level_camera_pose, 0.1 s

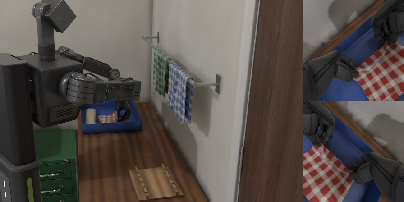R -155 734 1819, -43 90 3, 86 40 31, 2, tips 13 34 103, 17 48 104, 4 50 105, -11 46 102, -23 47 92. L -182 735 1942, -38 90 -20, -92 -40 -7, 1, tips 14 -35 103, 17 -49 105, 3 -48 105, -11 -44 103, -23 -45 91. Base. Camera 781, 1 33 94, 100 -2 0
R461684705457590503586540531002t500500500i500500500m500500500r500500500l500500500 L455684736462590480408460493001t500500500i500500500m500500500r500500500l500500500 B500500500

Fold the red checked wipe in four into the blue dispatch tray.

R465687705456590503585542531000t501506498i500496498m500498499 L458687736460589479410458493000t500492497i500507498m500501500r500500499
